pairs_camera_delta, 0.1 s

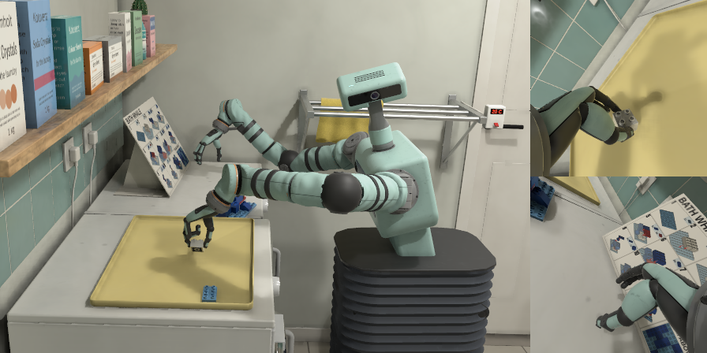R -204 -59 2188, -3 95 30, -85 13 -51, 64, tips 13 1 104, 18 78 105, 3 78 105. L -171 170 1525, -3 97 26, 100 4 -5, 15, tips 13 -20 104, 13 -59 105, 6 -38 52. Base. Camera 1527, 4 -95 -30

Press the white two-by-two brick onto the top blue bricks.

R: position x=+0 y=+0 z=+0 grip=+1 thumb thumb_x=-1 thumb_y=+0 thumb_z=+0 index index_x=+0 index_y=+0 index_z=+0 middle middle_x=+0 middle_y=+0 middle_z=+0 | L: position x=+0 y=+1 z=-2 rotation rx=+15.0 ry=+0.7 rz=-0.5 grip=-15 thumb thumb_x=+1 thumb_y=-16 thumb_z=-5 index index_x=+2 index_y=+17 index_z=-5 middle middle_x=+0 middle_y=+0 middle_z=+0 | base forward=+0 left=+0 turn_left=+0.0
